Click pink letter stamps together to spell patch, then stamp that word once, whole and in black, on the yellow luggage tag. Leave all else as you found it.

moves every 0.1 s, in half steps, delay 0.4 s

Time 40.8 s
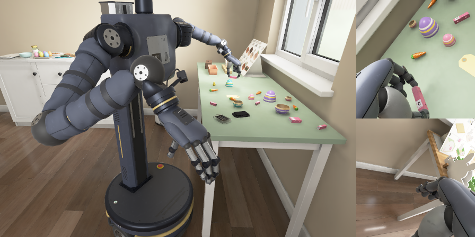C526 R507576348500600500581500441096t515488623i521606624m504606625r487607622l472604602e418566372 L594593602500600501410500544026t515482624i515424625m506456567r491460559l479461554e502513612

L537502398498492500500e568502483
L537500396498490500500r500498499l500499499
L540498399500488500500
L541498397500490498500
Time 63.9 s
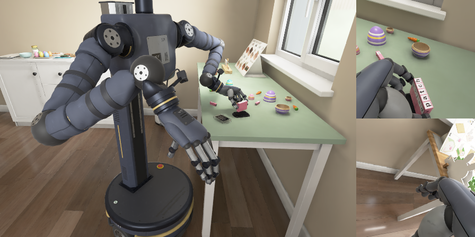C526 R507576348500600500581500441096t515488623i521606624m504606625r487607622l472604602e418566372 L582603501543566438414508449035t515488624i515421625m506455563r490457556l478458551e560543587

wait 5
L500508502500500502500
L499516504499498504500
L500516502
L500512500
L500508500
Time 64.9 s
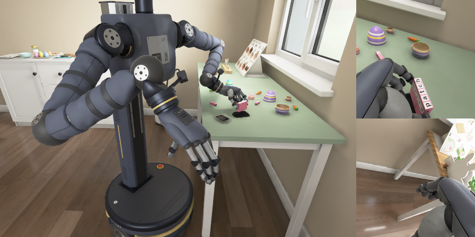C526 R507576348500600500581500441096t515488623i521606624m504606625r487607622l472604602e418566372 L582603501543566438414508449035t515488624i515421625m506455563r490457556l478458551e560543587

L500506500
L498506500
L500508500e495506505
L500508500500500502500e492506506
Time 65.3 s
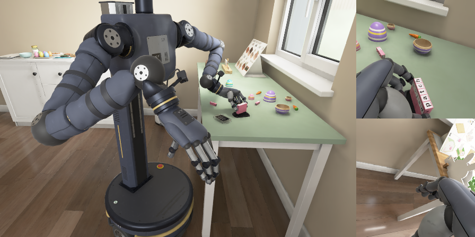C526 R507576348500600500581500441096t515488623i521606624m504606625r487607622l472604602e418566372 L582606501542567438415506448035t515488624i515421625m506455563r490457556l478458551e560544587

L501506502499500504500t498479497e492502508
L502506500499500506500e492500508
L502506500499500506500e494498507
L501506502497500505500e492498508
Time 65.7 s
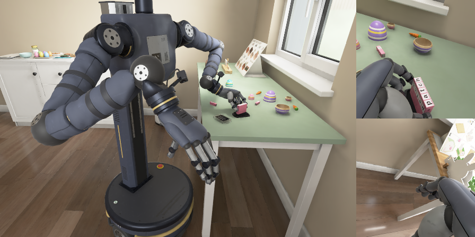C526 R507576348500600500581500441096t515488623i521606624m504606625r487607622l472604602e418566372 L582607501542566438415506448034t517488625i515421625m506455563r490457556l478458551e559545587

Le492502506
L502508500499500506500i502520497
L504508501499500506500
L503508503499500506500e492498508
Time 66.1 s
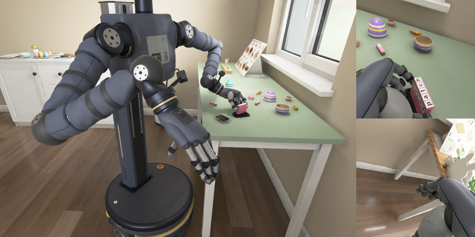C526 R507576348500600500581500441096t515488623i521606624m504606625r487607622l472604602e418566372 L582607502540567437414502448035t517488625i515421625m506455563r490457556l478458551e557545588

L503506503499500506500e489500510
L501502502
L502496500
L502486500500500500500
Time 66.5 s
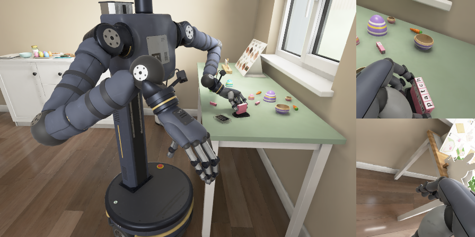C526 R507576348500600500581500441096t515488623i521606624m504606625r487607622l472604602e418566372 L582607502538566436414499448035t516488625i516422625m506455563r490457556l478458551e557544589

L500478500501500496500
L499482498t502478496
L499492498
Lt503478496
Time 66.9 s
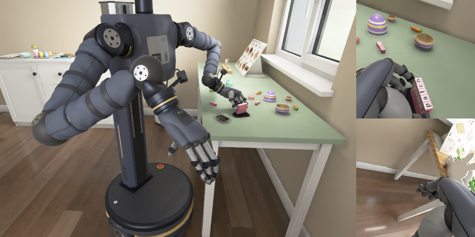C526 R507576348500600500581500441096t515488623i521606624m504606625r487607622l472604602e418566372 L582607502537567435414497448035t514488624i516421625m506455563r490457556l478458551e555543591

Lt503479497
hold
hold
Li501521496
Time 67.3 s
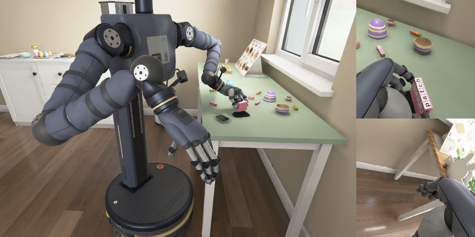C526 R507576348500600500581500441096t515488623i521606624m504606625r487607622l472604602e418566372 L582604502538567436414499448034t514487624i516421626m506455563r490457556l478458551e556542591

hold
hold
hold
hold
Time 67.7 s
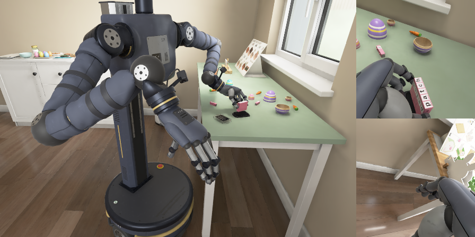C526 R507576348500600500581500441096t515488623i521606624m504606625r487607622l472604602e418566372 L582604502538567436414499448034t515487624i516421626m506455563r490457556l478458551e556542591

hold
hold
hold
hold
hold
hold
Lt501479497
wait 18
Lt500479497
hold
hold
hold
Lt502479497
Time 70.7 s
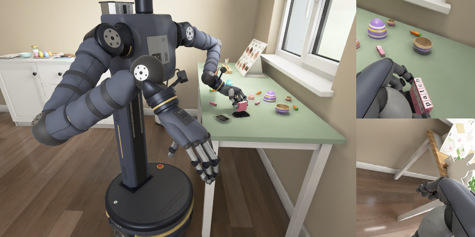C526 R507576348500600500581500441096t515488623i521606624m504606625r487607622l472604602e418566372 L582604502538567436414499448034t515488624i515421625m506455563r490457556l478458551e556542591

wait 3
L500488500
L500476500
L502466500
L502476500
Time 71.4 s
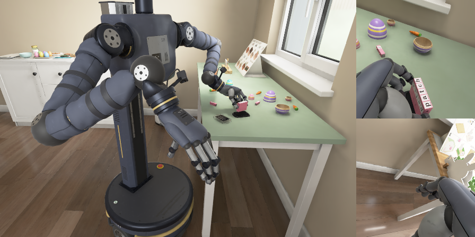C526 R507576348500600500581500441096t515488623i521606624m504606625r487607622l472604602e418566372 L582604502538567436414499448034t514488624i515421625m506455563r490457556l478458551e556542591

L500490500
hold
hold
hold
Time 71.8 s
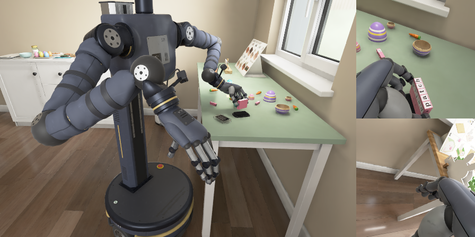C526 R507576348500600500581500441096t515488623i521606624m504606625r487607622l472604602e418566372 L582599502538567436414499448034t514488624i515421625m506455563r490457556l478458551e556539591

hold
hold
hold
hold
hold
hold
hold
hold
Lt502479497
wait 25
Lt502479497
hold
hold
hold
hold
hold
hold
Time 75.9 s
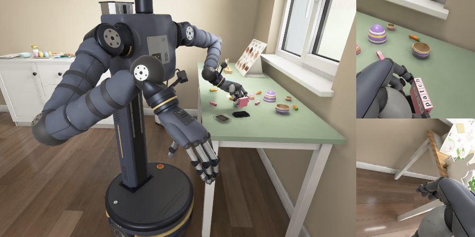C526 R507576348500600500581500441096t515488623i521606624m504606625r487607622l472604602e418566372 L582598502538567436414499448034t514488624i515421625m506455563r490457556l478458551e556539592

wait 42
Lt501479497
hold
hold
hold
hold
Le490508506
Le484514508
Le482516508
Le481516510
Le477520511
Le473522512
Le468526513
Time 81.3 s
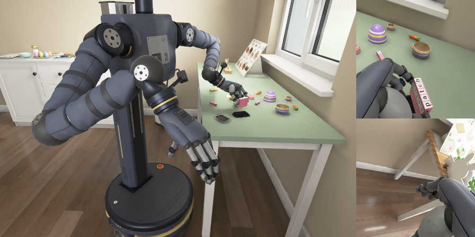C526 R507576348500600500581500441096t515488623i521606624m504606625r487607622l472604602e418566372 L582598502538567436414499448034t514488624i515421625m506455563r490457556l478458551e554540593

Le464530512
Le458536513
Le448542512
Le440548510
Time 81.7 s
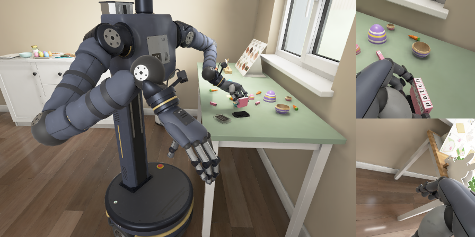C526 R507576348500600500581500441096t515488623i521606624m504606625r487607622l472604602e418566372 L582598502538567436414499448034t514488624i515421625m506455563r490457556l478458551e549544595

Le433552507
Le428554501
Le425556495
Le423558488
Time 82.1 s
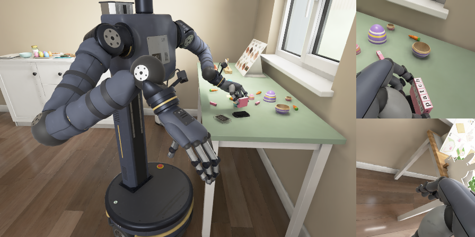C526 R507576348500600500581500441096t515488623i521606624m504606625r487607622l472604602e418566372 L582598502538567436414499448034t514488624i515421625m506455563r490457556l478458551e540551598

Le422558482
Le422556475
Le421552467
Le423550461
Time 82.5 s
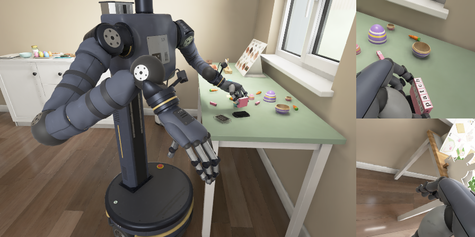C526 R507576348500600500581500441096t515488623i521606624m504606625r487607622l472604602e418566372 L582598502538567436414499448034t514488624i515421625m506455563r490457556l478458551e525563598

Le426548456
Le430546450
Le433542445
Le434538439
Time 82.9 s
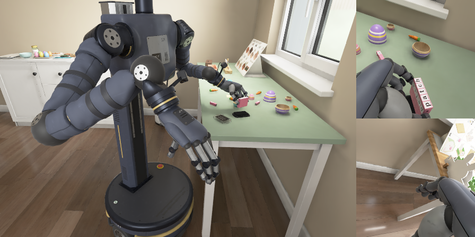C526 R507576348500600500581500441096t515488623i521606624m504606625r487607622l472604602e418566372 L582598502538567436414499448034t514488624i515421625m506455563r490457556l478458551e509575592

Le438536434
Le442532431
Lt502479497e447528428
Le450524423
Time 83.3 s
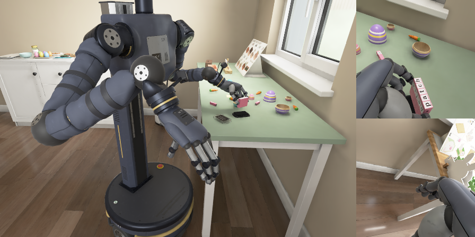C526 R507576348500600500581500441096t515488623i521606624m504606625r487607622l472604602e418566372 L582598502538567436414499448034t514488624i515421625m506455563r490457556l478458551e494584582

Le455520420
L507500506500506500500e484508465
L521500517500514498500e527492541
L532500540503526497500
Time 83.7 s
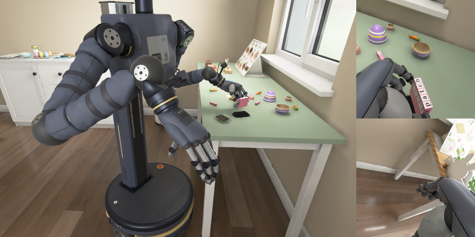C526 R507576348500600500581500441096t515488623i521606624m504606625r487607622l472604602e418566372 L582598502538567436414499448034t514488624i515421625m506455563r490457556l478458551e482591567

L537500568503538497500t501479497
L529498587501542496500
L512496595499540496500
L498496586499530498500e524346615
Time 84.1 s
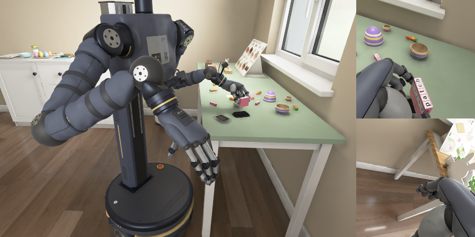C526 R507576347500600500581500441096t515488623i521606624m504606625r487607622l472604602e418566372 L584598503535567434412499453034t515488624i515421625m506455563r490457556l478458551e479593562

L493496564499520498500e516380570
L492500550499514498500e509416539
L494502544500512500500e492460515
L493500548500512500500e474496496
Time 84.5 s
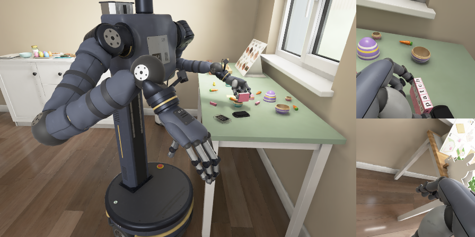C526 R507576348500600500581500441096t515488623i521606624m504606625r487607622l472604602e418566372 L589598522514567427401503483034t514488624i515421625m506455563r490457556l478458551e490568596

L490500559500518498500e459530480
L488500569499522498500e455558465
L486500575499526498500e467574455
L487504581499528496500e488576454
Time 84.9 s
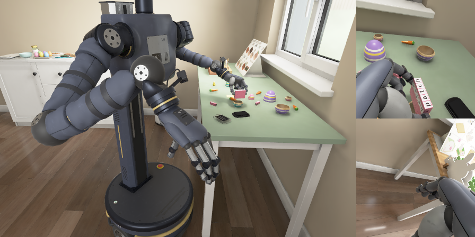C526 R507576348500600500581500441096t515488623i521606624m504606625r487607622l472604602e418566372 L587598533507567426400503494034t514488624i515421625m506455563r490457556l478458551e492549606

L489512582499524498500e506570458
L493518574498514500500e512556466
L494522560e510530482
L498520545502502500500e507510496
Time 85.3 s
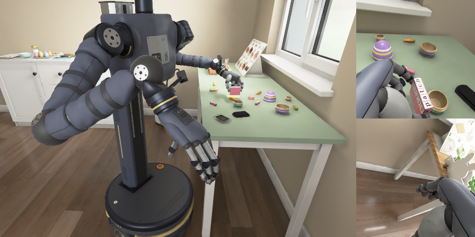C526 R507576348500600500581500441096t515488623i521606624m504606625r487607622l472604602e418566372 L584598549496567426401505510034t514488624i515421625m506455563r490457556l478458551e484560600

L499514529
L499508512
hold
L500500500
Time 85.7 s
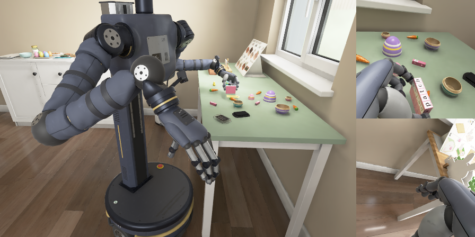C526 R507576348500600500581500441096t515488623i521606624m504606625r487607622l472604602e418566372 L582602563490566425402507518034t514488624i515421625m506455563r490457556l478458551e485571593

hold
hold
hold
hold
hold
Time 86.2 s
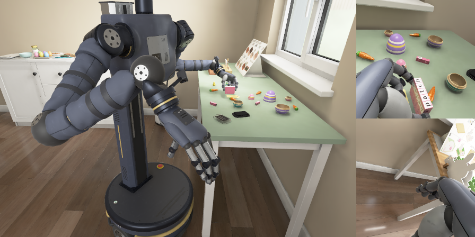C526 R507576348500600500581500441096t515488623i521606624m504606625r487607622l472604602e418566372 L582603566490566426402506519034t514488624i515421625m506455563r490457556l478458551e486572593

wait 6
L508504508
L517508516
L526514522
L529518525
L522518520
L512516511
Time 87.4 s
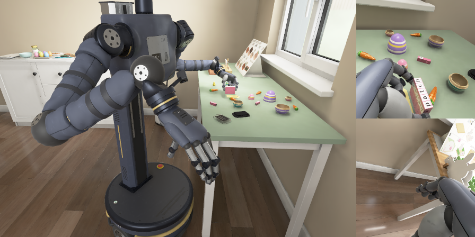C526 R507576348500600500581500441096t515488623i521606624m504606625r487607622l472604602e418566372 L583604567490566426402506519034t514488624i515421625m506455563r490457556l478458551e487572593

L503514505
L500510500
L500508500
L500506500
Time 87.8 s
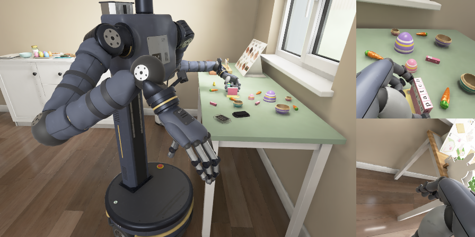C526 R507576348500600500581500441096t515488623i521606624m504606625r487607622l472604602e418566372 L588608572490566426402506519034t514488624i515421625m506455563r490457556l478458551e493573593

L500506500
L500508500
L500508500500500502500
L500506498501500504500t499479497
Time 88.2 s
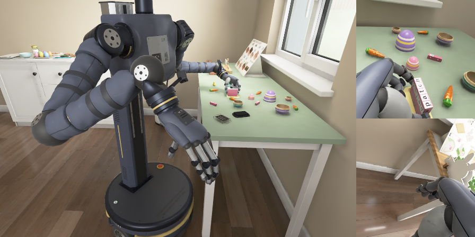C526 R507576348500600500581500441096t515488623i521606624m504606625r487607622l472604602e418566372 L588610572490566426402506519034t515488624i515421625m506455563r490457556l478458551e494573593

L500506498501500504500t498479497i503521496
L500506498501500504500
L500506498501500506500t498479497
L500506498503500507500
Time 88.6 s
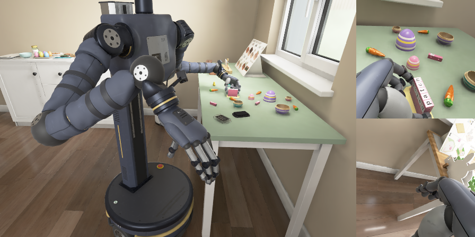C526 R507576348500600500581500441096t515488623i521606624m504606625r487607622l472604602e418566372 L588610572490566426402506519034t517488624i515421625m506455563r490457556l478458551e495574593

L500506498503500505500
L500508498501500504500
L502508499501500506500
hold
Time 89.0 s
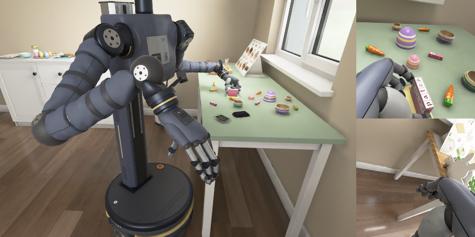C526 R507576348500600500581500441096t515488623i521606624m504606625r487607622l472604602e418566372 L588610572487566426402502519035t516488624i516421625m506455563r490457556l478458551e495573594

L500502498501500504500i501519497
L498496500
L498486500500500498500t501478497
L498476500499500496500t503477497
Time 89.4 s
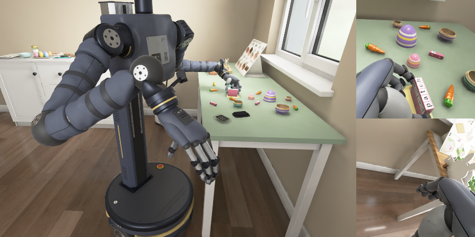C526 R507576348500600500581500441096t515488623i521606624m504606625r487607622l472604602e418566372 L589610572485566427402499519035t515489624i516422625m506455563r490457556l478458551e496572595

L498480500t503478497
Lt503478497
hold
Lt503478497
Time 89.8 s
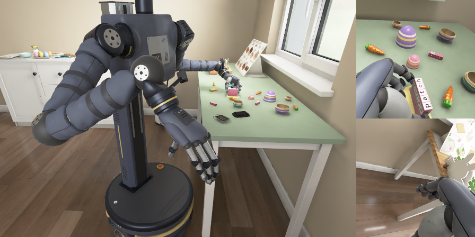C526 R507576348500600500581500441096t515488623i521606624m504606625r487607622l472604602e418566372 L589608572485567427402499519035t513488624i516421625m506455563r490457556l478458551e496571595

hold
hold
hold
hold
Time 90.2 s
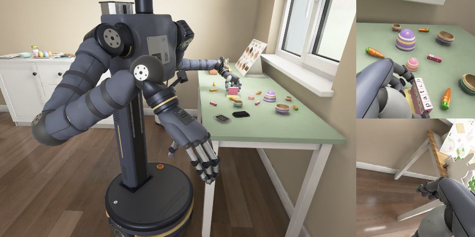C526 R507576348500600500581500441096t515488623i521606624m504606625r487607622l472604602e418566372 L589607572486566427402499519035t514488624i516421625m506455563r490457556l478458551e495571595

Lt503478497
hold
hold
hold
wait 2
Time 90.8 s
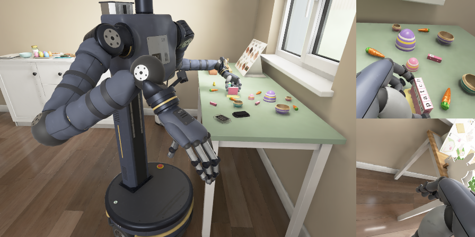C526 R507576348500600500581500441096t515488623i521606624m504606625r487607622l472604602e418566372 L589607572486566427402499519035t515488624i516421625m506455563r490457556l478458551e495571595

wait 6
Li501520496
hold
hold
hold
hold
hold
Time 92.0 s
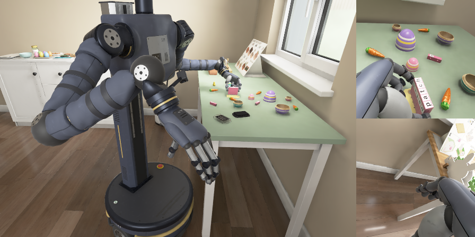C526 R507576348500600500581500441096t515488623i521606624m504606625r487607622l472604602e418566372 L589607572486566427402499519035t515488624i515421625m506455563r490457556l478458551e495571595

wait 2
L509490506
L516482512504500499500
L516482510526500494500e502470519
L514488503547500491500e488472518
L512490501558498489500t501478497e486484509
L514490503562498488500e490500500
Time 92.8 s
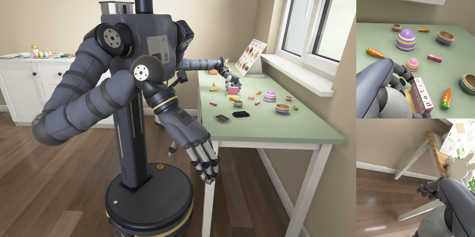C526 R507576348500600500581500441096t515488623i521606624m504606625r487607622l472604602e418566372 L589607572486566427402499519035t516488624i515421625m506455563r490457556l478458551e496570596

L517492506565498487500e499510494
L519496507564498489500e506512493
L521498507564498489500e514500501
L521500507566498489500
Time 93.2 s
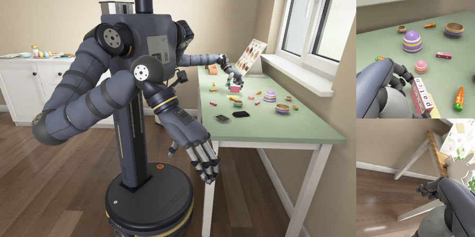C526 R507576348500600500581500441096t515488623i521606624m504606625r487607622l472604602e418566372 L592604575490585449402499518035t516488624i515421625m506455563r490457556l478458551e495566599

L519504507566498489500
L519506505566498489500
L518510504564498489500
L516514504562498490500
